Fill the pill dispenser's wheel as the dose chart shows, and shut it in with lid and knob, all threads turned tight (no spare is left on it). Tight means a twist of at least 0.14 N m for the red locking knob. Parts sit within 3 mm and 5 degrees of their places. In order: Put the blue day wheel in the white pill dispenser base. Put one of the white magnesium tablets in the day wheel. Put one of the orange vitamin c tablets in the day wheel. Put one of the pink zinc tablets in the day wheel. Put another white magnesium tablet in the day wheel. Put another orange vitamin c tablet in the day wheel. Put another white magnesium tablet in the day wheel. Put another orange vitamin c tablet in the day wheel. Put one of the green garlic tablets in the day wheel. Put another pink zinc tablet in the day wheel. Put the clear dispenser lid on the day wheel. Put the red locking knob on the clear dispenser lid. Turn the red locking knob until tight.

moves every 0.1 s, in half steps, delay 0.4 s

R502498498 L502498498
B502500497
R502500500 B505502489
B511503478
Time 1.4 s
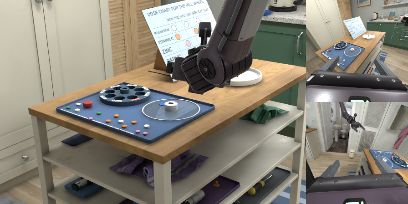C521 R625586584425523438434472570110e726541577 L525581510502533594598519491110e547492411

B517504467
R498500502 B522505458
B526507449
B530507441
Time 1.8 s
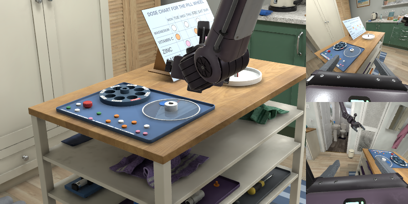C521 R627586585424523440436472571110e726541577 L525581513504533594597520489110e545492413

B534507434
L504498500 B537508429
B538509425
B539508423
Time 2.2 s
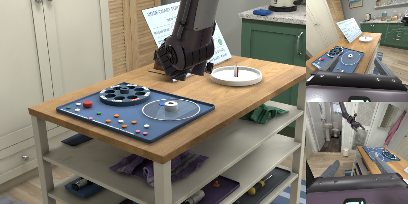C521 R632586596415523453448472581110e730541571 L520581541520533592594519473110e523492440

B540508423
B540508423
B538508425
B536508429
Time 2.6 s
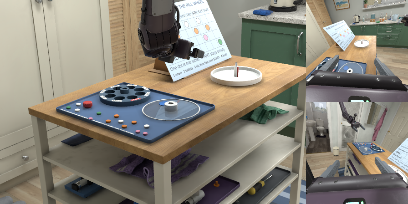C521 R643586609406523474468473591110e733541562 L521581581540533586586519452110e502492481

B533508435
B530507441
B526506449
B523507458
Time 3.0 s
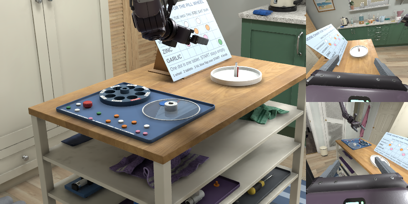C521 R657586619403523496489473596110e734541552 L532581619559533574573519434110e490492527

B518507469
B512505479
B506503489
hold
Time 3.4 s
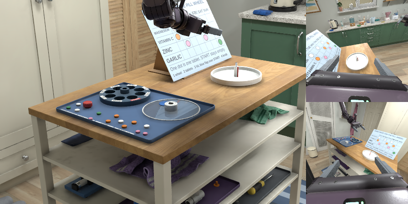C521 R672585620403522512505472596110e733541545 L549579641570533564561521423110e489492559

hold
hold
hold
hold
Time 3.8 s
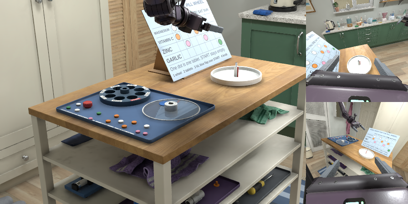C521 R670585625404523515509472596110e731543546 L547581651572533561558519421110e488494568

hold
hold
hold
hold
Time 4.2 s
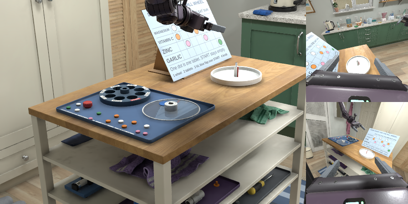C521 R672585623404523515509472596110e731542546 L550580648572533561558520421110e489494567

R500502502 L500504502500500500500
R498508504 L498510504
R496522504e507508488 L496524506e500500504
R496538504e507526486 L496540506e500514506
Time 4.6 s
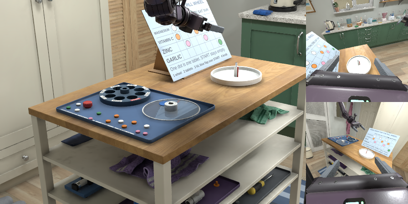C521 R671585623404523515509472596110e731543546 L549580649572533561558519421110e489494567

R496544504e509532486 L496546504e500520506
R498536504e509528486 L498538504e500514506
R500524502e507514486 L500524504e500500506
hold
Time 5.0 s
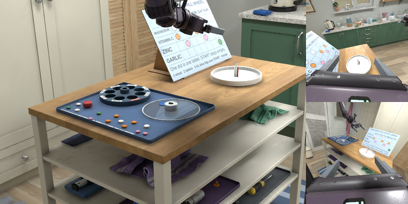C521 R671590623404523515509472596110e731547546 L549585649572533561558519421110e489499567

hold
R496504502 L496508504
hold
hold
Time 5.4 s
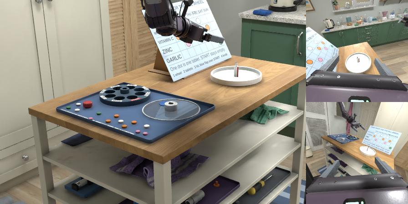C521 R671594623404523515509472596110e731552546 L549589649572533561558519421110e489503568

L481508515492498498460
L461512526482494497460
L438518537470490495460
L418524546458484494500
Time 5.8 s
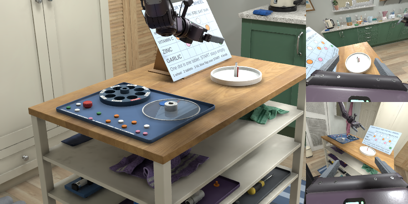C521 R671594623404523515509472596110e731552546 L549589649572533561558519421110e489504567

L406528547452478492460
L402532543448474493469
L404532537446470495500
L409534528446468497500
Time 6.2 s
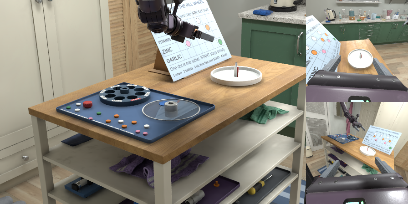C521 R671594623404523515509472596110e731552546 L536592656569543558565500424086e489503568

L413536518448466499500
L414536510448462501500
L416536504450458500500
L420538496450456500500
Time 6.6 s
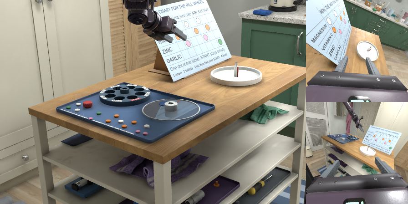C521 R671594623404523515509472596110e731552546 L516597662560561552579469447055e489508568

L425538488452456502500
L429534481456454504500
L433534475458452506500
L435532471458450508500
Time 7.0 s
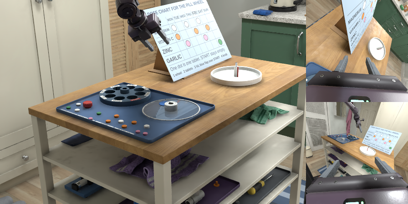C521 R671594623404523515509472596110e731552546 L501603660546578541588454488055e491516571

L438532467462448510500
L440534461465446512500
L444532457467446514500
L448530456471446515500
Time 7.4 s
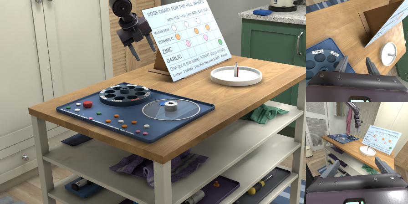C521 R671594623404523515509472596110e731552546 L488609652531591527586461534055e492519574

L452530454475448517500
L458528456479452517500
L466522470485462513500
L473516483490474508500
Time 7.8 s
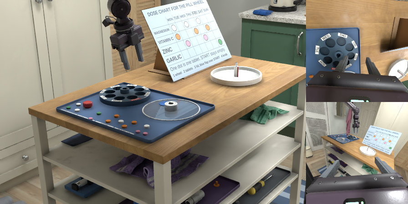C521 R671594623404523515509472596110e731552546 L478614641513598513566482573055e492519573

L482512495494486506500
L486510501496494504500
L488508505498496502500
L488506509
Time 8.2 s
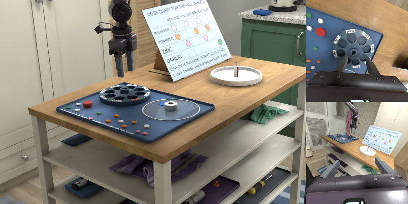C521 R671594623404523515509472596110e731552546 L473618631502600503543497590055e491518571

hold
hold
hold
hold
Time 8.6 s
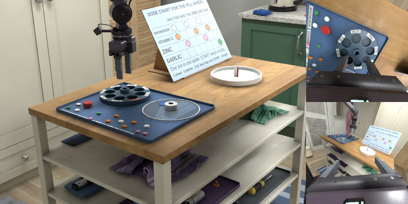C521 R671594623404523515509472596110e731552546 L472619630500600501540499592055e491518571

hold
L489508513
L487510513
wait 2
L490526510
L490546508498500502500
L488558509
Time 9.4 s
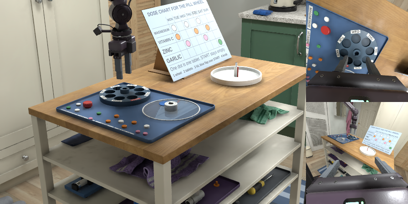C521 R671594623404523515509472596110e731552546 L472619630500600501540499592055e492519572

L486560509
L488554507
L488542507
L490526506
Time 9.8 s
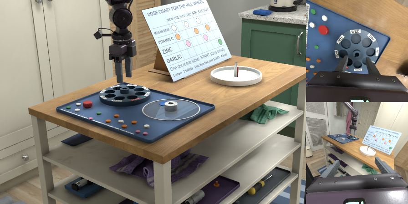C521 R671594623404523515509472596110e731552546 L472625630500600500540500591055e494525574

hold
hold
L490508508498498500468
hold
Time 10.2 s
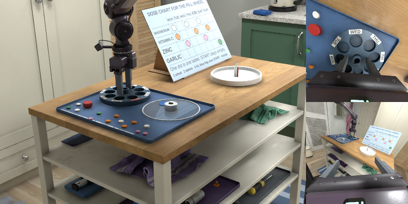C521 R671594623404523515509472596110e731552546 L471634630499600500540500592055e496530576

L490508508500500500500
hold
hold
L492508508
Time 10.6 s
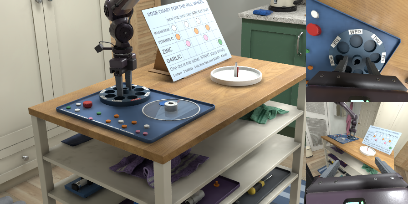C521 R671594623404523515509472596110e731552546 L471634631499600500540501592055e497530577

hold
hold
L492488508500500500490
L494468508
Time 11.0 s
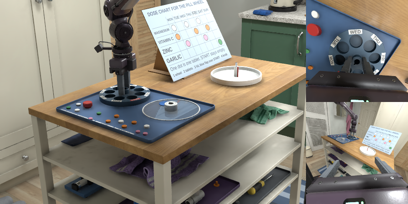C521 R671594623404523515509472596110e731552546 L471634630499600500540501592031e496530576

L509444512500498500500
L529430515
L563434517
L593452520
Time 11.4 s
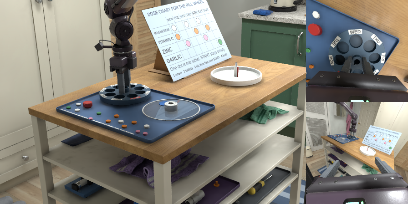C521 R671594623404523515509472596110e731552546 L472630631499600500540500592031e495527575

L611478521
L617496520
L617502520500498498500
L617504520
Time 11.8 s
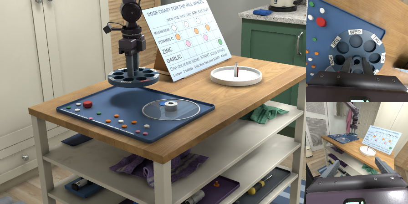C521 R671594623404523515509472596110e731552546 L486616632499600500539501592031e491516571

L617504520
L617504518e518532533
L613502521e518520545
L607502519e523518551
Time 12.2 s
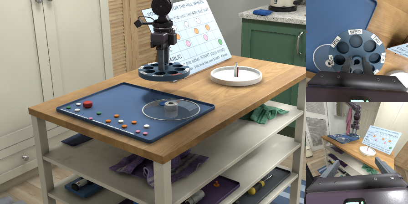C521 R671594623404523515509472596110e731552546 L510614635499600500539501592031e492519571

L589504516498500498500e522512547
L567504513e520506541
L542504508e513502527
L524504505e507500518
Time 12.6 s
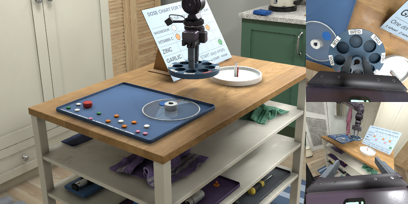C521 R671595623404523515509472596110e731552546 L538614638499600500538501592031e498529582

L512504505e503496512
L506504504e502496508
L502504504e500494506
L500504504e500492506
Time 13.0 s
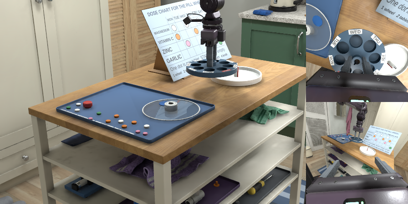C521 R671595623404523515509472596110e731552545 L549615640500600499538501592031e501530589

L498502506500498500500
L498504504
hold
hold
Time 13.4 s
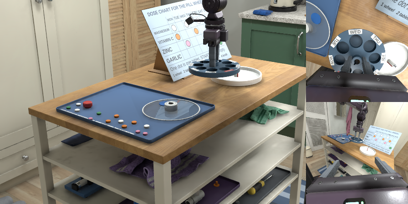C521 R671594623404523515509472596110e731552546 L551615640500600499539501592031e501529591

L511504519e511502519
L526504539500498500500e522502539
L541504560500496500500e537498560
L550504576500496500500e550492576
L556502583500496500500e558484581
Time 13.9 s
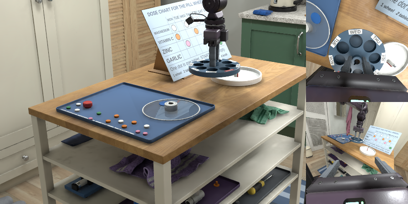C521 R671594623404523515509472596110e731552546 L551615640500600499538501593031e502529592

L556502583500494500500e564476579
L554502581502494500500e570470575
L552504578502496500500e571468567
L539514560e562482549
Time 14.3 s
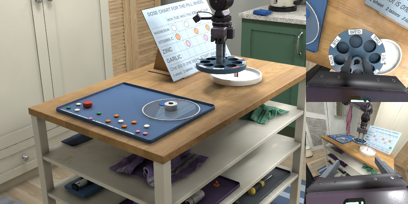C521 R671594623404523515509472596110e731552546 L559615652500600499536501593031e509529603

L524524541500498500500
L511532521
L502534508
L498534502
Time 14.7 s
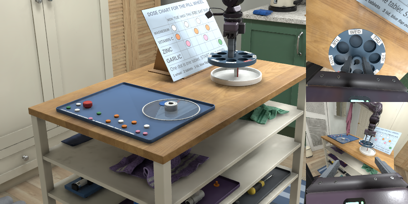C521 R671595623404523515509472596110e731552545 L573615671500600500532500595031e527522621

L498530502
L500520504
L496512502
hold
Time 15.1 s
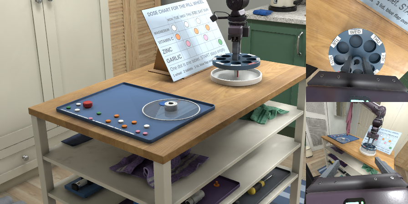C521 R671595623404523515509472596110e731552545 L575621674500600500531500595031e532525623

hold
L496514502
L496526502
L496534502
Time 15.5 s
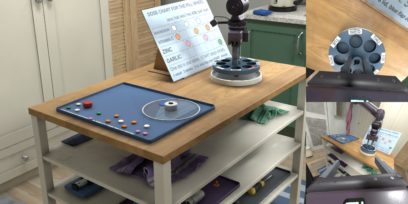C521 R671595623404523515509472596110e731552545 L576624674500600500531500595031e533526623

L496534502
L496528502
L496522502
L496516502
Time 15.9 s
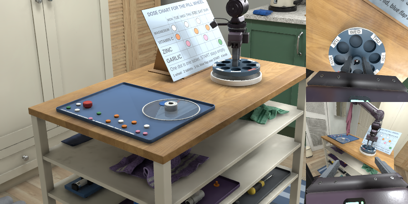C521 R671595623404523515509472596110e731552545 L576627674500600500531500595031e534528623

L496512502
hold
hold
hold
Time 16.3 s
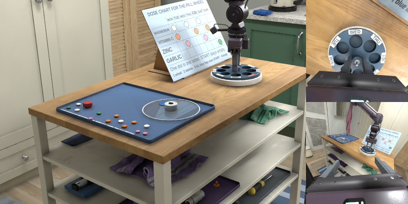C521 R671595623404523515509472596110e731552545 L576631674500600500531500595031e536530623

L496508502500500500515
hold
hold
hold
hold
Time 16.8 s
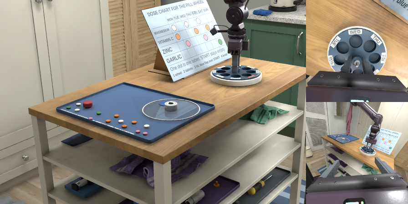C521 R671595623404523515509472596110e731552545 L575632674500600500531500595031e536530623

hold
hold
hold
hold
